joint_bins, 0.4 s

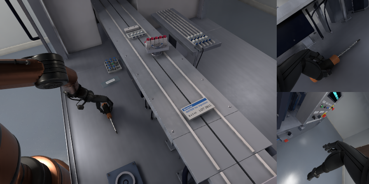R joints -23 38 5 110 -87 34 98, 502 21 1164, 0 0 -100, 100 0 0, 81, tips 13 -10 103, 18 89 104, 3 90 105, -11 90 102. L joints 98 90 -33 76 144 70 -124, -128 574 739, 32 8 -94, -2 -100 -9, 26, tips 13 -19 104, 17 -58 105, 3 -58 105, -11 -56 102. Torso joints 303. Camera 434 595 1476, -63 19 -76, 38 92 -8

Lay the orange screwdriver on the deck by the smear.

128 128 128 128 128 128 128 255 128 128 128 128 128 128 128 128 128 128 128 128 128 128 128 128 128 128 128 111 127 147 132 128 116 130 128 121 129 127 122 128 128
